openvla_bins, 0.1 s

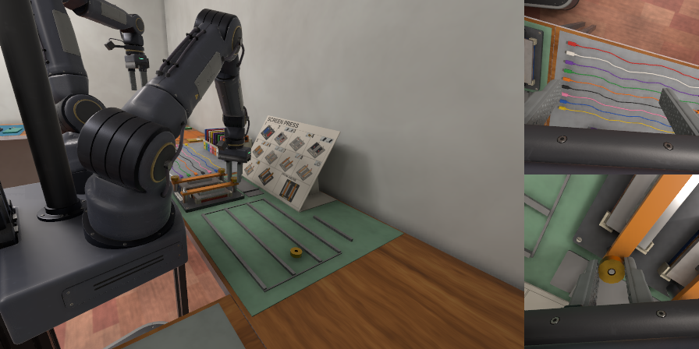R -104 14 928, -5 94 35, -95 -15 28, 27. L -497 -350 1000, -4 94 35, -69 -28 66, 110. Base. Camera 408, 4 -94 -35

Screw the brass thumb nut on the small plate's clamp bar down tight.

128 128 128 127 147 135 47 128 128 128 128 128 128 255 128 128 128
